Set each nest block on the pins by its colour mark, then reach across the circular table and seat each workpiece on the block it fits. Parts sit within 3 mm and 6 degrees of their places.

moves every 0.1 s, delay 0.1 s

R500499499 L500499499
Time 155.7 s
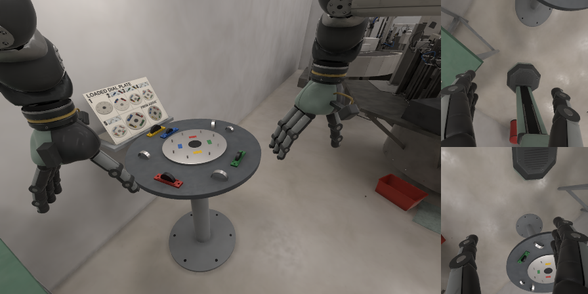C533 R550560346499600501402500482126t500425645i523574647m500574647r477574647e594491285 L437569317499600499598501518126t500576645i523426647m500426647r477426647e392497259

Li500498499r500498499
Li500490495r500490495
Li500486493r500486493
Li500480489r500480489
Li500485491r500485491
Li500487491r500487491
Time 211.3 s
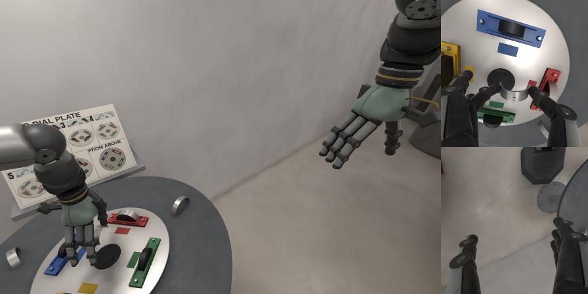C533 R576559338500600500402500482126t500425645i523574647m500574647r477574647e602487267 L408625330501600501499499600047t500533645i523423645m500469647r477422645e373527267

L454504488500508501500
L463507491500507501500
L477510495500505501500
L492513498e496512501
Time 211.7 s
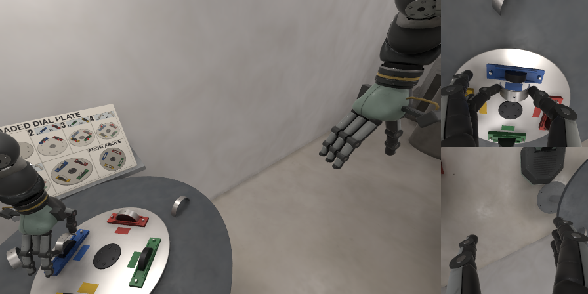C533 R577559338500600500402500482126t500425645i523574647m500574647r477574647e602487267 L389628326500600501510499599047t500533645i523423645m500469647r477422645e368531259

L499509499e498511503
L501502499500500500500
hold
hold
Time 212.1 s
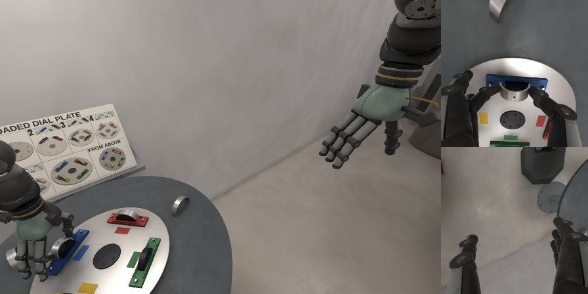C533 R576559338500600499402500482126t500425645i523574647m500574647r477574647e602487266 L388631326500600501511499599047t500533645i523423645m500469647r477422645e367533259

hold
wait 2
L501500499
hold
hold
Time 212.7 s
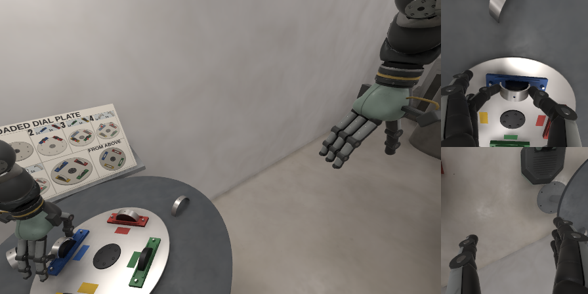C533 R576559338500600499402500482126t500425645i523574647m500574647r477574647e602487267 L388631326500600501511499599047t500533645i523423645m500469647r477422645e367533260

hold
L501499500
L502501501499501500500
L503502503498502500500
L502503503
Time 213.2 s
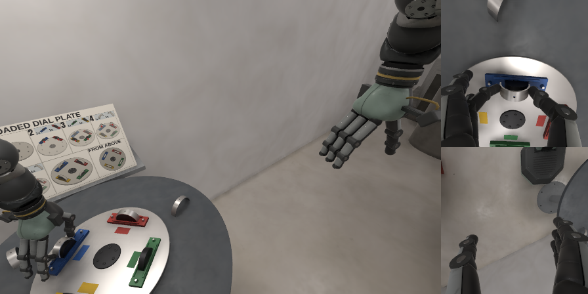C533 R576559338500600500402500482126t500425645i523574647m500574647r477574647e602487267 L389632327500600499513501599047t500533645i523423645m500469647r477422645e368533262

L501503501
L501503499
L500503498
L500504499
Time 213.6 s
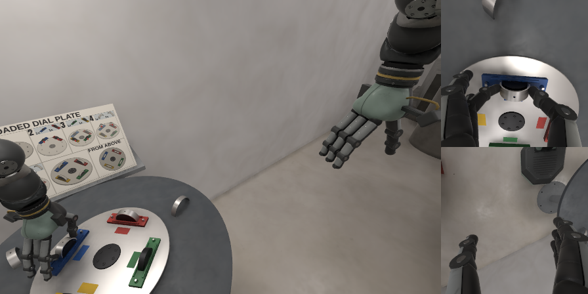C533 R576559338500600500402500482126t500425645i523574647m500574647r477574647e602487267 L389634327500600499513501599047t500533645i523423645m500469647r477422645e368534263

L500504499
L501503499
L501503499
L500503499
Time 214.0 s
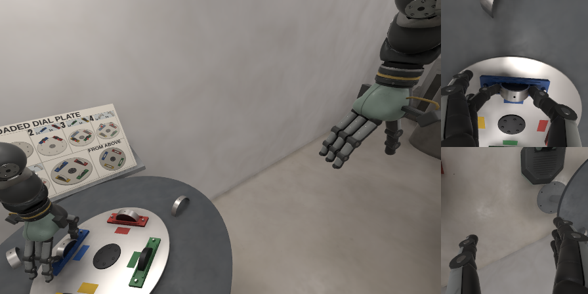C533 R576559338500600500402500482126t500425645i523574647m500574647r477574647e602487267 L389635328500600499513501599047t500533645i523423645m500468647r477422645e368535263

hold
L500499499
hold
hold
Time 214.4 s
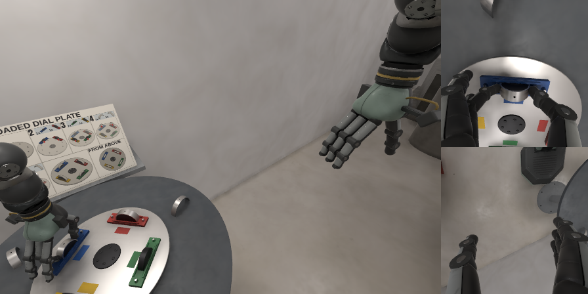C533 R576559338500600499402500482126t500425645i523574647m500574647r477574647e602487267 L389635328500600499513501599047t500533645i523423645m500469647r477422645e368535263

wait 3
L500501499t500493499m500511498
Lt500498500m500503500
L500500499t500501500m500499500
L500499499499500500500
L500496499t500501500
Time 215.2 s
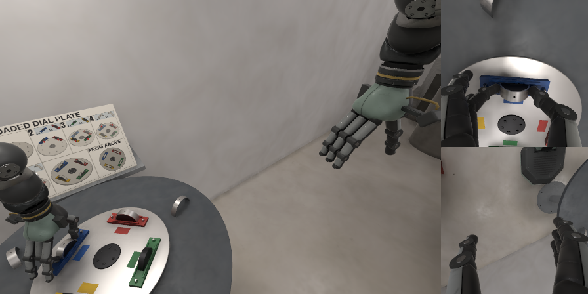C533 R576559338500600500402500482126t500425645i523574647m500574647r477574647e602487267 L389635328500600498513502599050t500535645i523423645m500467647r477422645e368535264

L500491499
L499479499501498499500t500503500m500498500
L494471498501493500500t500506500i500492496m500494500r500492496
L476478496500480500500t500509500i500486492m500491500r500486492
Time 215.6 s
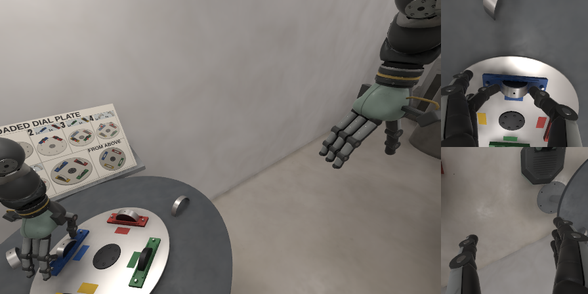C533 R576559338500600499402500482126t500425645i523574647m500574647r477574647e602487266 L389629327501600499510501599052t500536645i523422645m500466647r477422645e368532261

L457489495500468500500i500486492m500492500r500484491
L446499494500461500500i500487492r500487491
L444503493500460501500i500490493r500489491e494507492
L450504493500464501500i500492494r500495496
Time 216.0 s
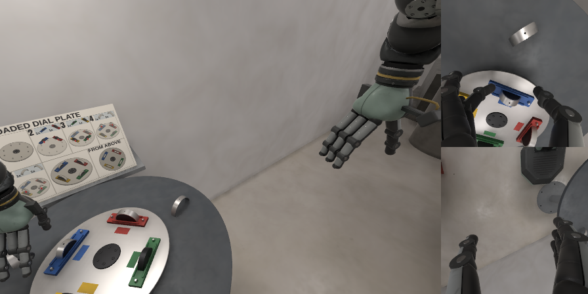C533 R576559338500600500402500482126t500425645i523574647m500574647r477574647e602487267 L370626326501600499463502593068t500543645i523406636m500458647r477404635e364535255

L461502495501471501500i500493495r500492493
L472501496500479501500i500495496
L482501497500486501500r500496496
L492500498500493501500r500497497
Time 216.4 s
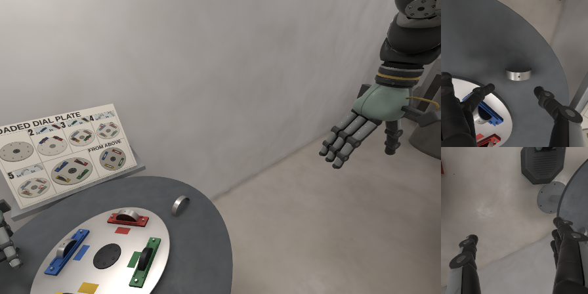C533 R577559338500600500402500482126t500425645i523574647m500574647r477574647e602487267 L354627324501600499430501571069t500544645i523398630m500458647r477400631e363538254

L498499499r500496497
hold
Lr500497497
L501500499r500499499
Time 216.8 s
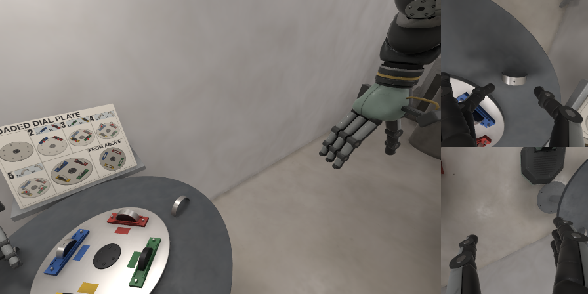C533 R576559338500600500402500482126t500425645i523574647m500574647r477574647e602487267 L353627324500600499427501568069t500544645i523398629m500458647r477398629e363538254

L502508499
L502517499
L501524499501500500500
L501526499
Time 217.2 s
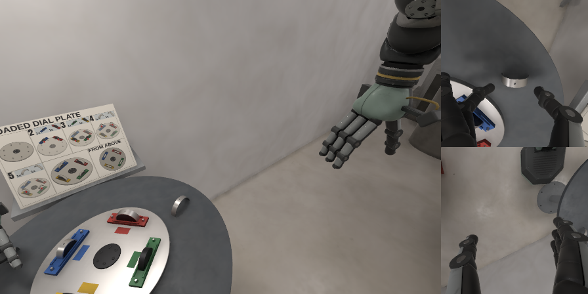C533 R576559338500600500402500482126t500425645i523574647m500574647r477574647e602487267 L353634324500600500427500568069t500544645i523398629m500458647r477397629e362540254

L501523499
L501515499
L501507499
hold
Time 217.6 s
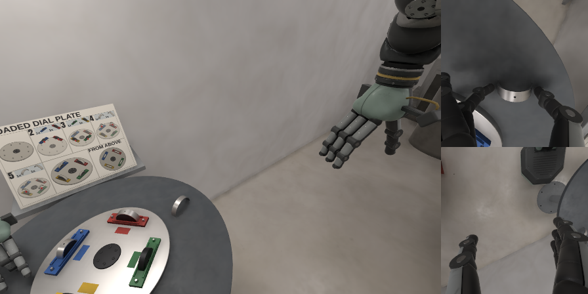C533 R577559338500600499402500482126t500425645i523574647m500574647r477574647e602487267 L353641324500600500427500568069t500544645i523398629m500457647r477397629e362544255

hold
Lt500499500m500502500
Lt500495500m500505500
hold
Lt500495500m500505500
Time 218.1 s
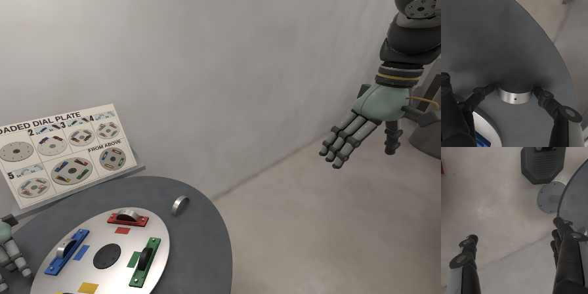C533 R576559338500600500402500482126t500425645i523574647m500574647r477574647e602487267 L353641324501600500427501568064t500541645i523398629m500460646r477397629e362544255

Lt500495500m500505500
Lt500500499m500505500
Lt500497500i500501501r500501501
Lt500494499i500505504m500511499r500505504
Lt500489499i500506505m500516498r500506505
Li500506505r500506505
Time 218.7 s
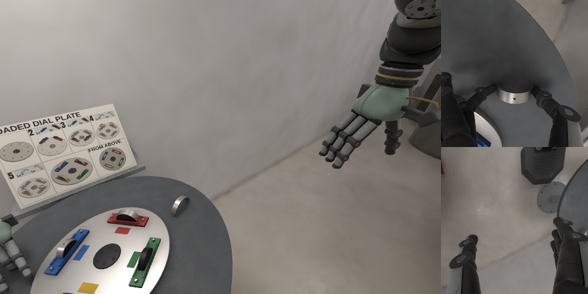C533 R576559338500600500402500482126t500425645i523574647m500574647r477574647e602487267 L353641324501600500427501568059t500539645i523401632m500462647r477401632e362544255

Lt500489498i500506505m500516497r500506505
Li500507505r500506505
Li500507505m500516497r500507505
Li500507504r500507504
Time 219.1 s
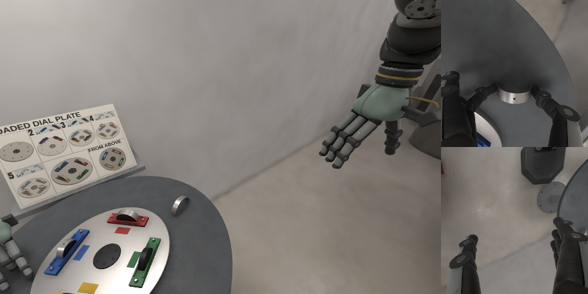C533 R576559338500600499402500482126t500425645i523574647m500574647r477574647e602487267 L353641324500600500427500568058t500538645i523409638m500463646r477407637e362544255

Li500507504r500505503
L501499499500500501500i500507504r500506503
L501498499i500507504r500507504
L501496499i500507503
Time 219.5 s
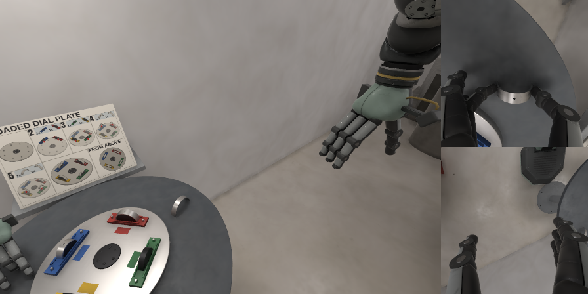C533 R576559338500600499402500482126t500425645i523574647m500574647r477574647e602487267 L353641324500600500427500568058t500538645i523418643m500463646r477417643e362544255

L501490499500501500500r500506503
L502483500500502500500
L508474499501505500500
L516468498500509501500
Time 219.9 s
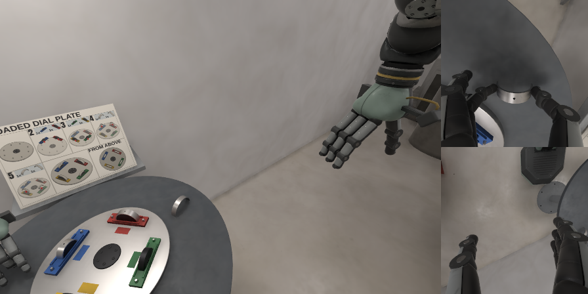C533 R577559338500600499402500482126t500425645i523574647m500574647r477574647e602487266 L355635324500600500430500571058t500538645i523422645m500463646r477421645e362541253

L531470498500512501500
L545478498500513500500
L554486498499514500500
L556494497499515500500e506491509
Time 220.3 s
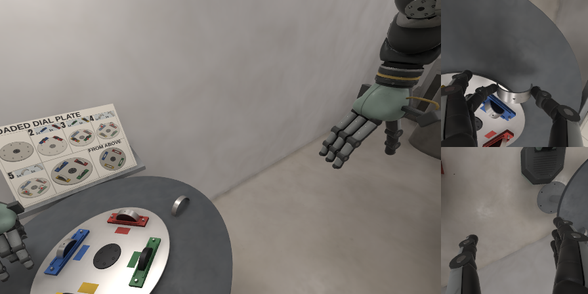C533 R576559338500600500402500482126t500425645i523574647m500574647r477574647e602487267 L372625323499600500445499583058t500538645i523422645m500463646r477421645e363537253

L557498497500515499500e507491511
L556499497500514499500e509492515
L556499497499514499500
L556499497499514499500
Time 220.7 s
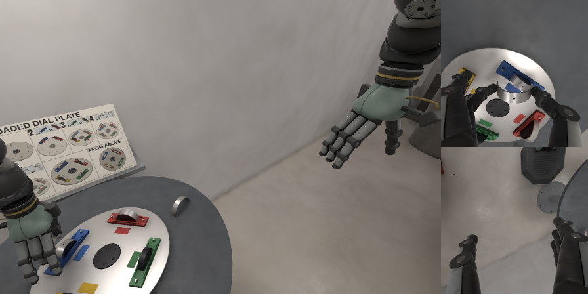C533 R576559338500600499402500482126t500425645i523574647m500574647r477574647e602487267 L396625322499600500464500593057t500538645i523422645m500463646r477421645e366533258

L557499497500515499500
L557498497500515500500
L556498497500514500500e522490528
L556499497500514499500e525490529
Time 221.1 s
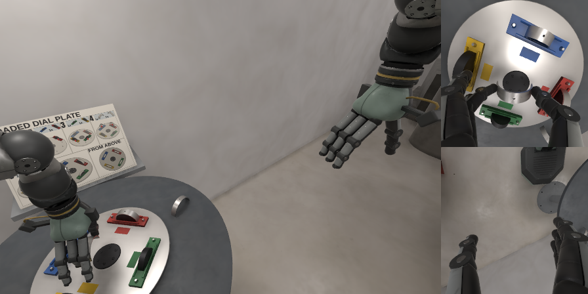C533 R576559338500600499402500482126t500425645i523574647m500574647r477574647e602487267 L420624321499600500486500599057t500538645i523422645m500463646r477421645e374530270

L556499497500514499500e528492530
L554501497500514499500
L547505497500513500500
L538510497500511500500
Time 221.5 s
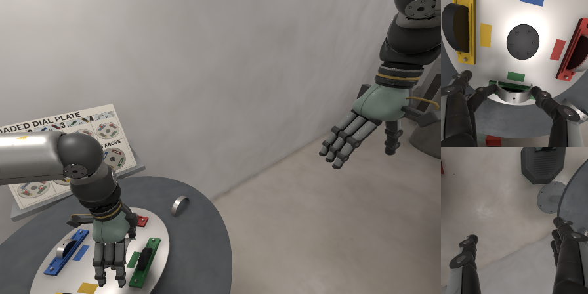C533 R576559338500600499402500482126t500425645i523574647m500574647r477574647e602487267 L443625320499600500507500600057t500538645i523422645m500463646r477421645e386527282

L521514498500506499500
L506515499500502499500
L499509499
hold
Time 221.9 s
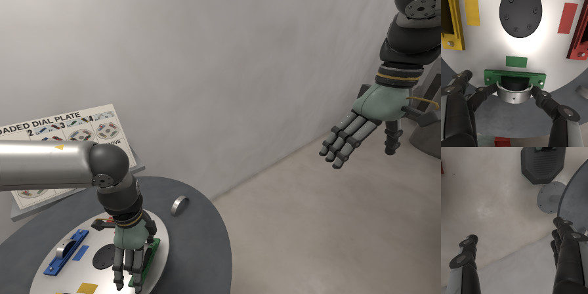C533 R576559338500600499402500482126t500425645i523574647m500574647r477574647e602487266 L449631320499600500512500599057t500538645i523422645m500463646r477421645e390530287

hold
hold
L499500499
L498502500
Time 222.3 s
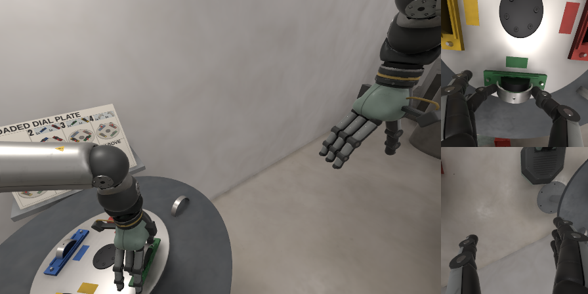C533 R576559338500600499402500482126t500425645i523574647m500574647r477574647e602487267 L448631320499600500512500599057t500538645i523422645m500463646r477421645e390531287

L497503501499500500500
L496503501
L498504500499500500500
L500504499
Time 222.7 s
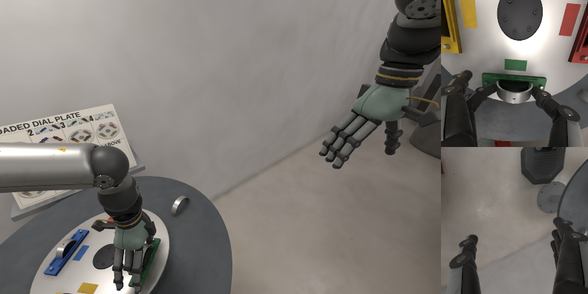C533 R576559338500600499402500482126t500425645i523574647m500574647r477574647e602487266 L447633321499600499512501599057t500538645i523422645m500463646r477421645e390532287

L500504498
L499504499
L499503499
L499503499
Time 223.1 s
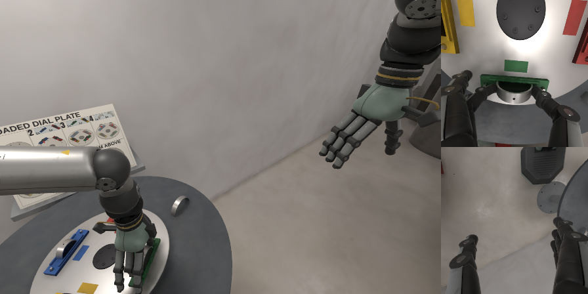C533 R576559338500600499402500482126t500425645i523574647m500574647r477574647e602487267 L447635320499600498512502599057t500538645i523422645m500463646r477421645e390533288

L500504499
L500503499
L500499499
L499499499
